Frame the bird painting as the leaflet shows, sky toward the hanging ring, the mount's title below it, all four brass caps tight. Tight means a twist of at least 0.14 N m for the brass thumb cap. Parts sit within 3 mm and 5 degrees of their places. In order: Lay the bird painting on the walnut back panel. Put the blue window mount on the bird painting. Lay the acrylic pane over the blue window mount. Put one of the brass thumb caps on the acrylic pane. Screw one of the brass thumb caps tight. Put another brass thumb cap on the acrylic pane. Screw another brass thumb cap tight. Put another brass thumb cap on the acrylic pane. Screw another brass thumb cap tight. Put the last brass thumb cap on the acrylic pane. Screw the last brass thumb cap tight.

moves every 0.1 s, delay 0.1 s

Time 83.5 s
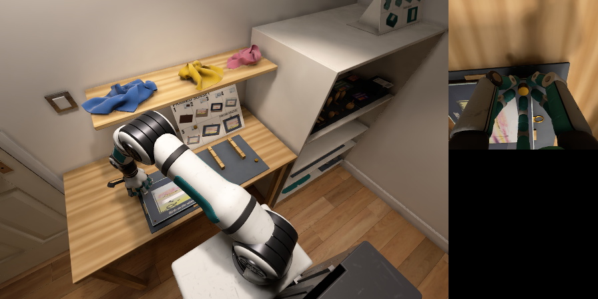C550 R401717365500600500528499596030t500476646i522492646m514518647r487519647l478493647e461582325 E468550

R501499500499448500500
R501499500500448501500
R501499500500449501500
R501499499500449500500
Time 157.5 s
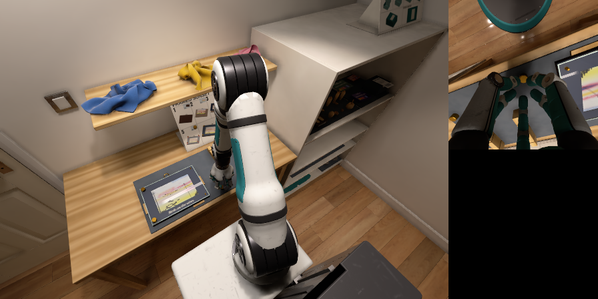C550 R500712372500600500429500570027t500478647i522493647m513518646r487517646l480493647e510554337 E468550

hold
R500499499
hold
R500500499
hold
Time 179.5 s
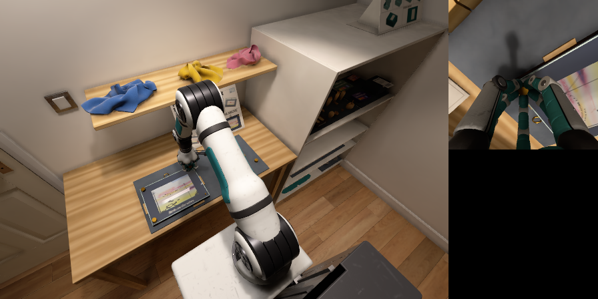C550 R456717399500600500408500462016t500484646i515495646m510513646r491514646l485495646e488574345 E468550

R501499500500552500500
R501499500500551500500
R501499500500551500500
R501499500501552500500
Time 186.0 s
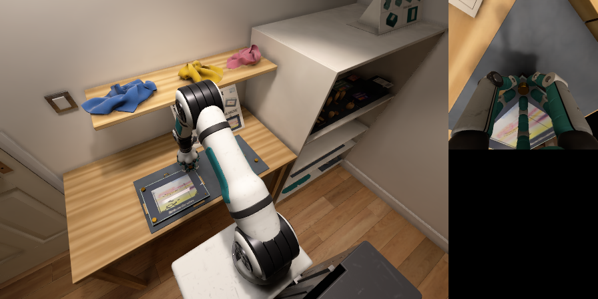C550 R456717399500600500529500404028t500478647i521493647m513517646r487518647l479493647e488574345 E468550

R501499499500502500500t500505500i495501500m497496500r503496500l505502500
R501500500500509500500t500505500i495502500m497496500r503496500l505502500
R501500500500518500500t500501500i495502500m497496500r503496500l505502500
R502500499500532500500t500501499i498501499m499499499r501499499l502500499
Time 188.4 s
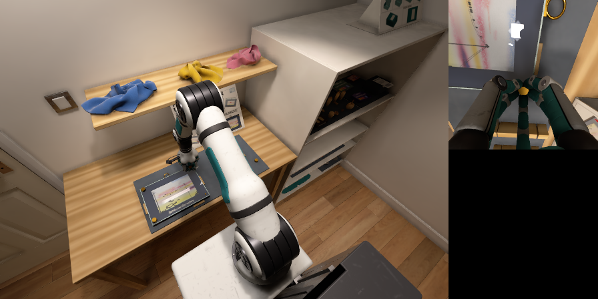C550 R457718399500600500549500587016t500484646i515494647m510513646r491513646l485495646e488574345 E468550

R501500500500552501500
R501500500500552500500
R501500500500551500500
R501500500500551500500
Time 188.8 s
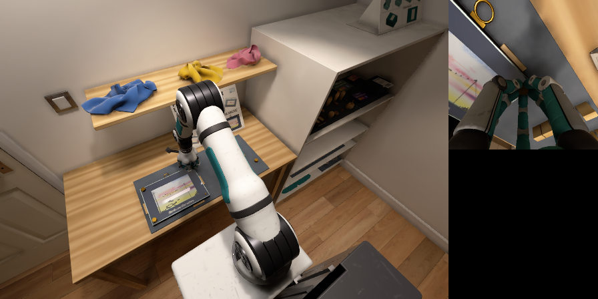C550 R456718399500600500597500526016t500484646i515495646m510513647r490513646l485495646e488574345 E468550

R501499500500552500500
R501500500500552500500
R501500500500551500500
R501499499500541500500
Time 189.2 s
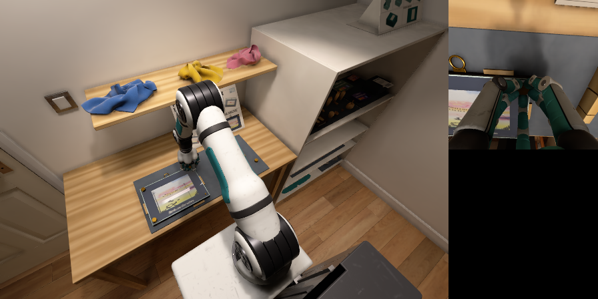C550 R456718399500600500586500449016t500484646i515495646m510513647r490513646l485495646e488574345 E468550

R501500499500521500500
hold
hold
Rt500507496i491504494m494491494r506493495l510503495
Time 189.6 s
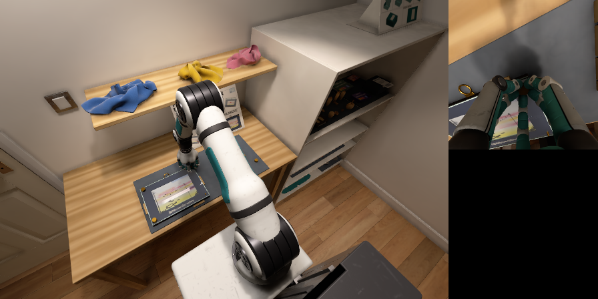C550 R456718399500600500569500427016t500484646i515495646m510513647r490513646l485495646e488574345 E468550

R501500500500498500500t500503499i496502498m498496498r502497498l504501498
R501500500500492500500t500499500i501500500m500501500r499500500l499500500
R501499499500483500500
R501500499500467500500t500499500m501500500r500501500
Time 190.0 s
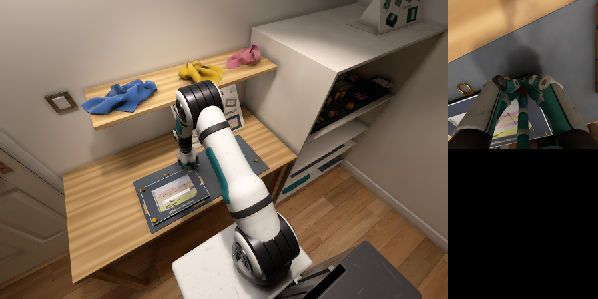C550 R456718399500600500575500434019t500483647i516495647m510514647r489513646l484495647e488574345 E468550

R501500500500454500500t500499500i501499500m501500500l499500500
R501499500500449500500t500498500i502499500m502502500r499503500l498499500
R501499500500449501500t500495500i505498500m504505500r497505500l494498500
R502499500500449501500m503504500
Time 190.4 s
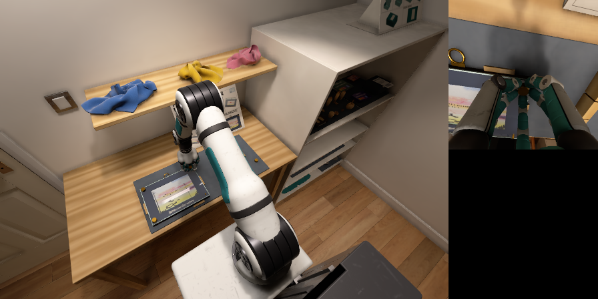C550 R456718399500600500600500496022t500481647i518494647m511516647r488515646l482494647e488574345 E468550

R502499499500448500500
R501498499500448500500r500501500l499500500
R500499500500448500500
R501499500500448500500
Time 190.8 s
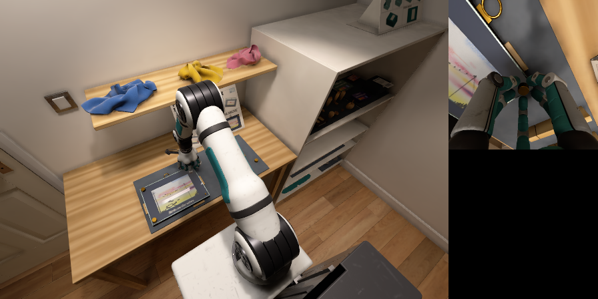C550 R456718399500600500573500569030t500477647i522493647m514519647r486519647l478493647e488574345 E468550

R501499499500449500500
R501499500500449500500
R501499500500448500500
R501499500500448500500
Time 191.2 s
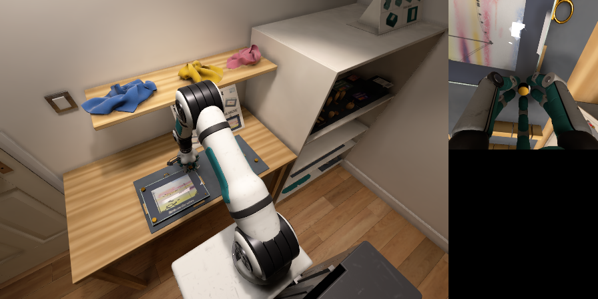C550 R456718399500600500502500600030t500477647i522493647m514519647r486519646l478493647e488574345 E468550

R501499499500449500500
R501499499500449500500
R501499500500448500500
R501499500500448500500
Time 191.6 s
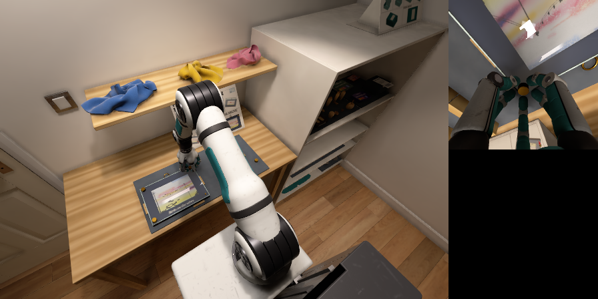C550 R456718399500600500430500572030t500477647i522493647m514519647r486519646l478493647e488574345 E468550

R501499499500448500500
R501499499500449500500
R501499500500449500500
R501499500500448500500
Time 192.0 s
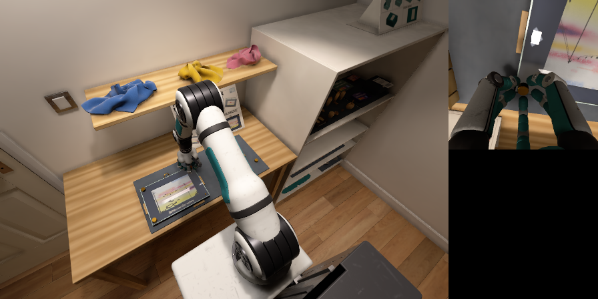C550 R456718399500600500400500500030t500477647i522493647m514519647r486519646l478493647e488574345 E468550

R501499499500448500500
R501499499500449500500
R501499500500449500500
R501499500500448500500
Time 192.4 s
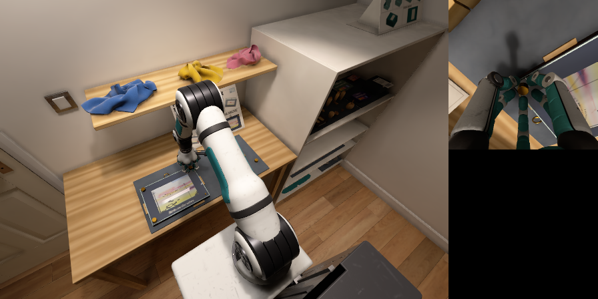C550 R456718399500600500430500429030t500477647i522493647m514519647r486519646l478493647e488574345 E468550

R501499499500448500500
R501499499500448500500
R501499500500448500500
R501499500500459500500
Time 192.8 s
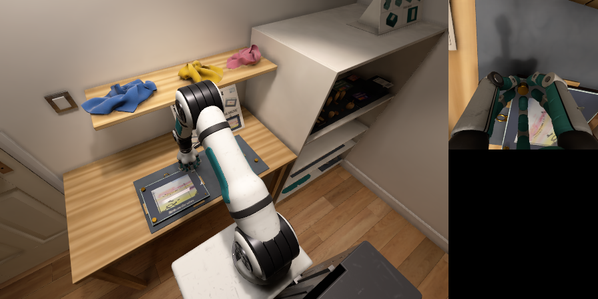C550 R456718399500600500492500400030t500477647i522493647m514519647r486519646l478493647e488574345 E468550

R501499500500480500500
hold
R501499499500499501500
hold
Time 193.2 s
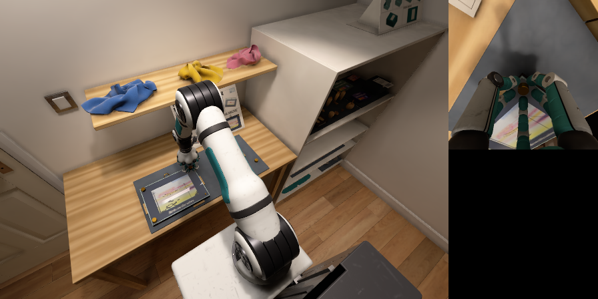C550 R456718399500600500530500405030t500477647i522493647m514519647r486519646l478493647e488574345 E468550

hold
hold
R501499500500501500500t500504500i496501500m497497500r502498500l503501500
R501498500t500506500i495502500m496495500r503496500l505501500
R501498500500501500500i495502500m496495499l505502500
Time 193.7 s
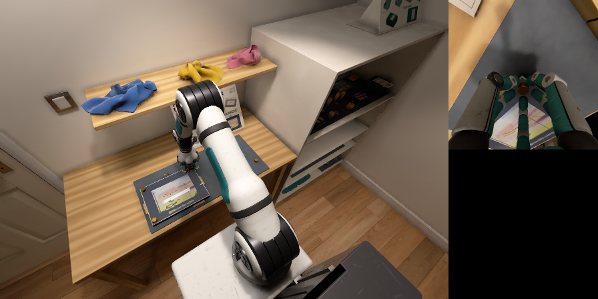C550 R456718399500600500529500404027t500479647i521493647m513518647r487518647l479493647e488574345 E468550

R501499499500503500500t500506500i494502500m496494499r503496500l505502500
R501500499500509500500t500506500i494502500m497495500r503496500l505502500
R501500499500517500500t500500499i496501500m500499500r503496500l506502500
R501500499500532500500t500505497i493502496m496495496r503495497l506501497
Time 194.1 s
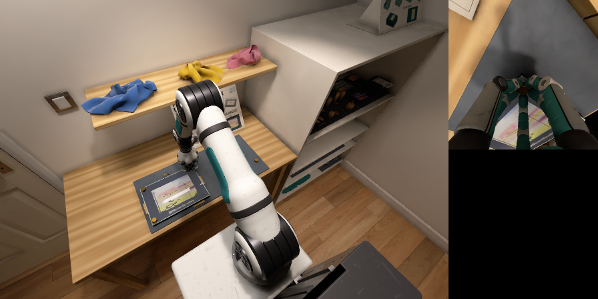C550 R456717399500600500520500402018t500484648i516495648m510514648r490515647l484495648e488574345 E468550

R501501499500545500500t500513493i484506490m489486490r508487491l516504490
R501501500500550500500t500520489i475509482m484479483r513480484l524507482
R501500500500552500500t500521487i473510480m483478481r514478482l527508480
R501499499500552500500l526507481
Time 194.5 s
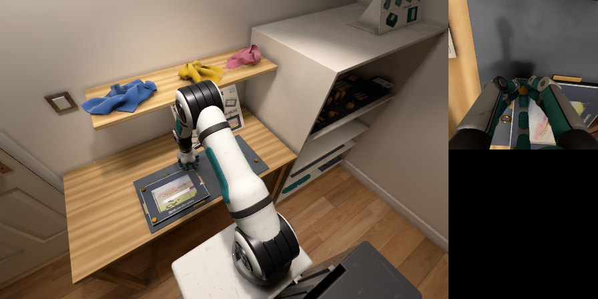C550 R456718399500600500454500411015t500485647i514495647m510512647r492514646l485496646e488574345 E468550

R501499499500551500500i474509481m482479481l525507482
R501499499500552500500t500519488
R501499500500552500500
R501499500500551500500
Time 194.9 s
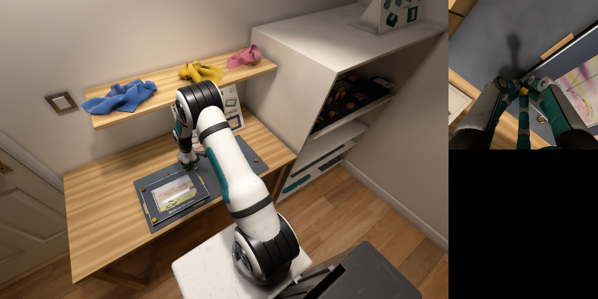C550 R457718399500600500404500471015t500485647i514495647m510512646r492514646l485495646e488574345 E468550

R501499500500551500500
R501499500500552500500i475510482r512477483l525508482
R501499500500552500500
R501499500500552500500
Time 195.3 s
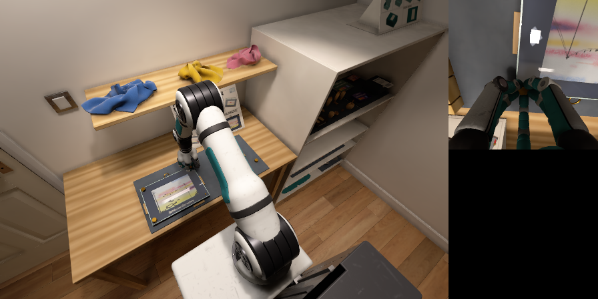C550 R457718399500600499412501548015t500485647i514495647m510512646r492513646l486495646e488575345 E468550

R501499500501552500500
R501499500501551500500
R501499500500551500500
R501499500500552501500
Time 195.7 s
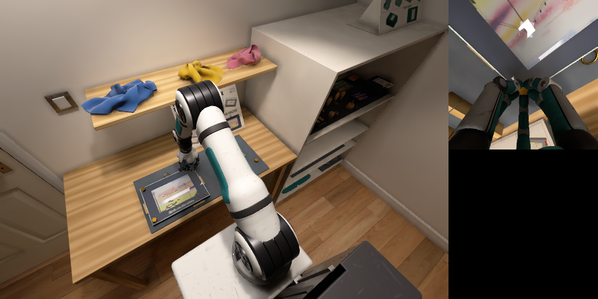C550 R456718399500600500472500596015t500485647i514495647m509512646r492513646l485495646e488575345 E468550

R501499500500552501500
R501499500500552500500
R501499500500552500500i476510483m483480483
R502499500500551500500t500517490i478510485m484482485r510479485l522507485
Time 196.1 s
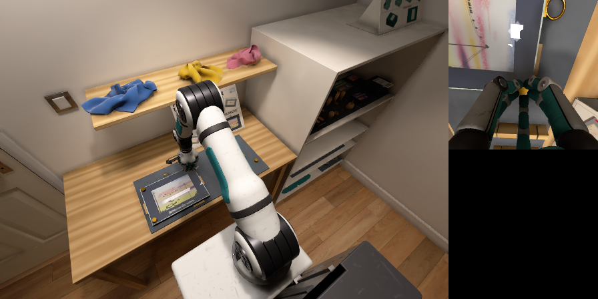C550 R456718399500600500549500587015t500485647i514495647m510512646r492514646l485496646e488574345 E468550

R502499500500550500500t500514492i483509488m485486488r507482488l519505488
R501499500500546500500t500516491i480511486m482485486r508480486l521504486
R502499500500540500500t500518489i478513484m479484484r509477484l524502484
R502499500500534500500t500519488i478516482m477483482r509474482l528499482
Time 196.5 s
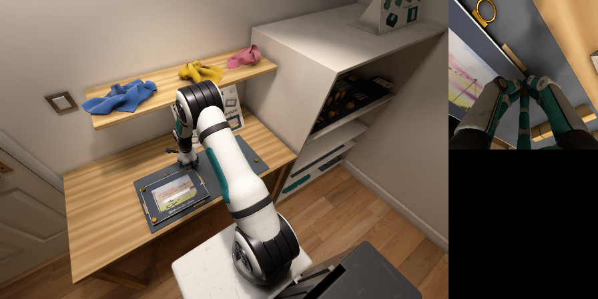C550 R456718399500600500594500533015t500485647i512492646m512510646r494515646l484501646e488575345 E468550

R502499499501530500500i479518483m477484483r507474483l528496483
R502499499501527500500m477485483r506473483l529495482
R501499499500524500500i481519484m476487484l530492482
R501499499500522500500m475489484r504472483l531490482
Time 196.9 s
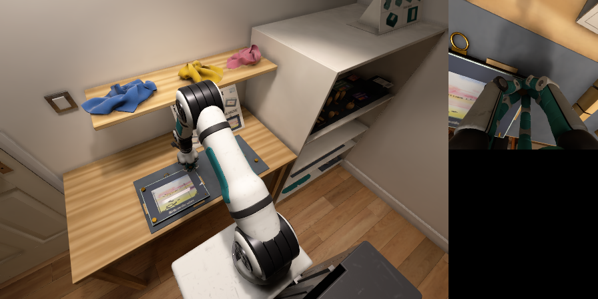C550 R457718399500600500599501489014t500485647i511492646m512508645r496515645l484502646e488574345 E468550

R501499499500520500500t501520488i481520484r503471483l531488482
R501499498500517500500t501520488i482521484m474490484l531490481
R501499498500514500500t501520488r502470483l531495480
R501499496499508500500t501517489i487513489m481487485r504469481l517520485
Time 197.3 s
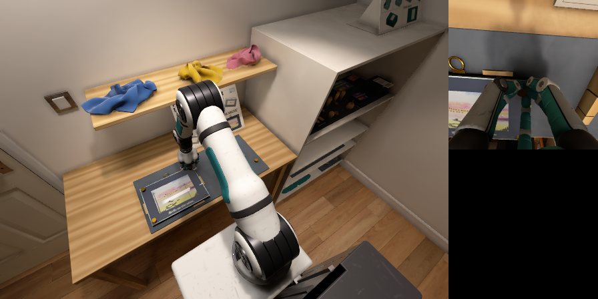C550 R457718399500600501593501463012t500487646i508500643m504511645r492516646l492485644e488574345 E468550

Ri483502488m491487490r509471481
Rt500518488i485501489m494486490r509471480
Rt500517489m494485490r508470480l519520484
Rt500513492i489501492m493484489r511479486l517513488
Rt500504498i496500498m498494497r502492497l506506497
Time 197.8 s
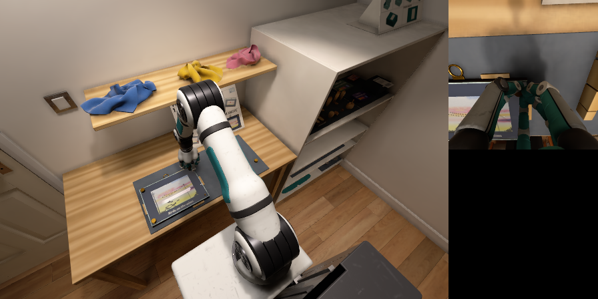C550 R457717400499600501591501458012t500488646i505502641m501512644r491516647l490485645e488574345 E468550

Rt500499500i501500500m500501500r499500500l501500500
Rr499500500l500500499
Rt500500499i501500500m500500499l500501499
Rt500500499m499500499r500499499l501501499
Rt500498499i501498499m500501499r499501499l500500499
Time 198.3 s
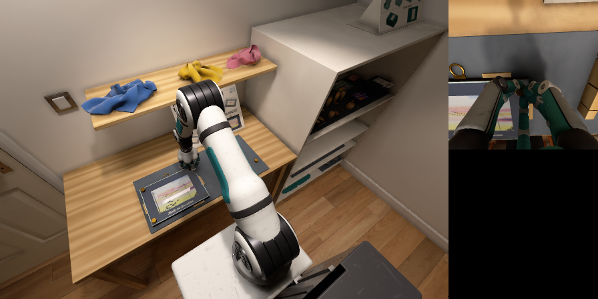C550 R457717400500600501591501458018t500485646i508503642m503515645r489518648l487484646e488574345 E468550

Rt500494500i508494502m505503500r497503499l495502500
Ri512492503m508504500r498501499
R500501498500500500500t500495501i514490505m509503501l495507501
R500500499i512490505m506501502r500499500l496507501
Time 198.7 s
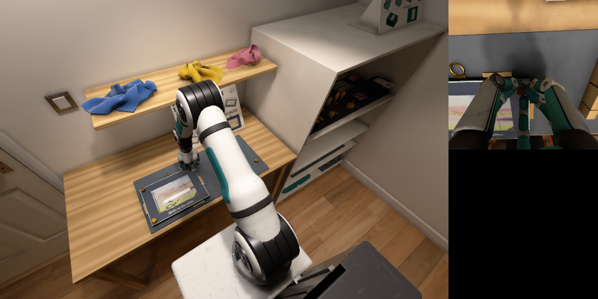C550 R457718399500600500591500458026t500480646i516497643m509518645r487519647l483486646e488574345 E468550

R501494500500499500500i503497503
R504489500500498500500i499500501m501499501
R512486502500492500500m500499500l499501500
R523486504500484500500
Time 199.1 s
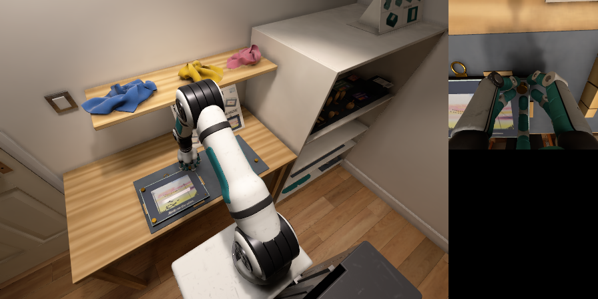C550 R458715399500600500592500461029t500478647i522492647m513518647r487519647l480492646e490571344 E468550

R537490506500474500500
R548495508500465500500
R554499510500461500500
R555500510500460500500
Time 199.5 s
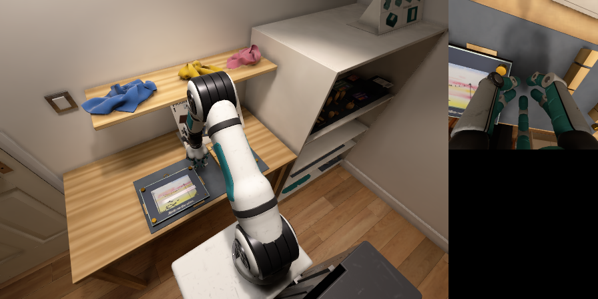C550 R475712402500600500600500504029t500478647i522493647m513518647r487518647l479493646e500567346 E468550

R555500509500460500500
R555499509500460500500
R555499509500460499500
R554499509500459499500
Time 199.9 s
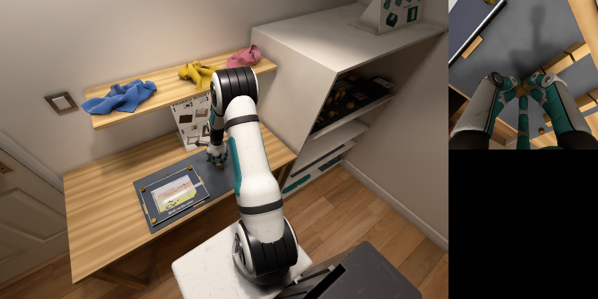C550 R499712407499600500580501560029t500478647i522493647m513518647r487518647l479493646e513566349 E468550

R554500509500459499500
R554500509500460500500
R554499509500460500500
R554499510501460499500
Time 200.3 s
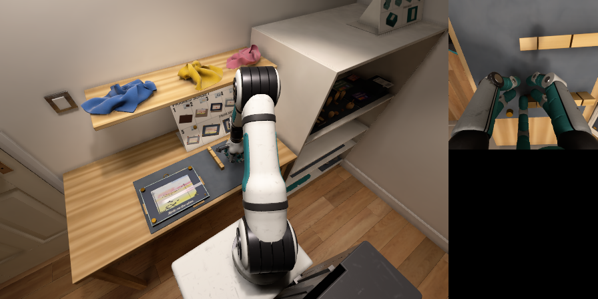C550 R523712411499600499530501595029t500478647i522493647m513518647r487518647l479493646e526568351 E468550

R552500509500461499500
R547500508500464499500
R535499505500474499500
R522499502500483500500
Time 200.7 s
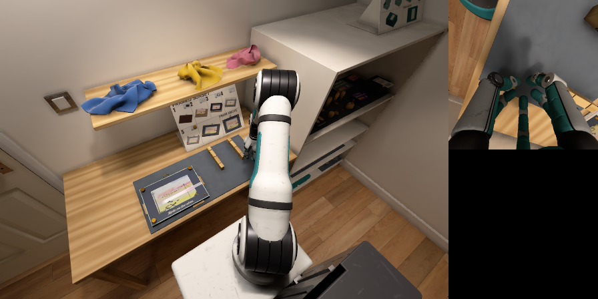C550 R544712415500600499475500597029t500478647i522493647m513518647r487518647l479493646e536571352 E468550

R510499501
R503499500501498499500
hold
hold
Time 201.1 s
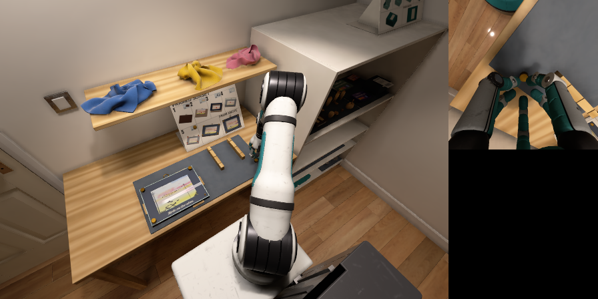C550 R548712416500600500464500593029t500478647i522493647m513518647r487518647l479493646e538571352 E468550

hold
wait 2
R499499498
hold
hold
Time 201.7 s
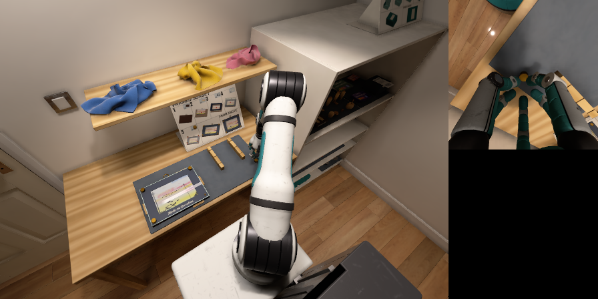C550 R548712416500600500464500593029t500478647i522493647m513518647r487518647l479493646e538571352 E468550

hold
R499506498
R499514497
R499519496
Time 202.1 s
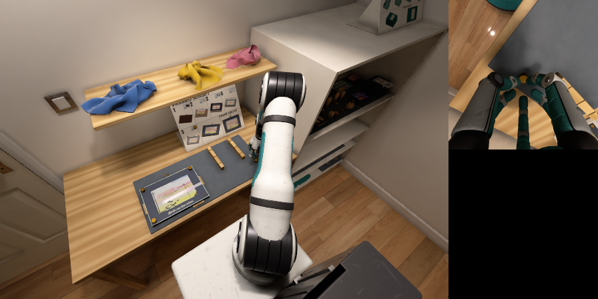C550 R548715415500600500464500593029t500478647i522493647m513518647r487518647l479493646e538573353 E468550

R499520497
R499515498
R500508499
R500502499
